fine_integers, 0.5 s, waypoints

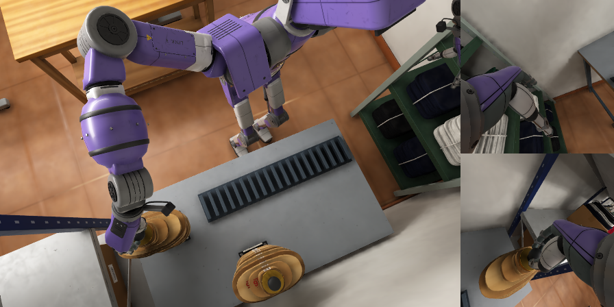R 275 -633 427, 0 0 -100, 44 -90 0, 24, tips 16 27 124, 24 65 125, 6 66 125, -10 42 57. L 366 428 322, 0 0 -100, -100 0 0, 96, tips 15 12 123, 21 -106 124, 4 -106 125, -13 -107 122. Base. Camera 382 -423 1187, -20 13 -97, 55 83 0
27539,-63335,42726,-30588,-7128,-56,2357,1628,2737,12411,2414,6538,12528,611,6649,12507,-996,4168,5675,36618,42823,32219,22202,-22214,-6,9600,1505,1203,12307,2108,-10568,12423,399,-10623,12529,-1252,-10689,12155,0,0,0

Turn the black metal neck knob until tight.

27291,-63445,42717,-30001,9321,-12,886,1715,4280,11912,2243,5697,12253,584,5782,12176,-996,4263,5580,36552,42788,32282,22203,-22217,14,9600,1505,1203,12307,2108,-10567,12423,399,-10620,12530,-1253,-10690,12154,4,6,1
